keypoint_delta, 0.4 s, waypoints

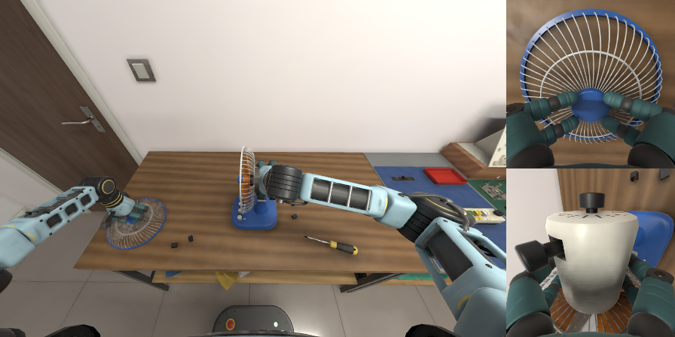R 37 447 365, -13 75 65, -1 65 -76, 81, tips 19 -47 131, 19 51 131, -19 50 132, -19 -47 132. L -491 651 324, 1 100 1, -100 1 1, 28, tips 18 22 109, 19 -22 109, -19 -23 109, -19 23 109. Base. Head 0 47. Camera 681, 0 73 68, 100 0 0

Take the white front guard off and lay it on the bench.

R498502499498509489498490511t500541492i499435478m499436480r499561478 L500490501493500499505501499t500504502i500496502m500496502r500504502 B500500500
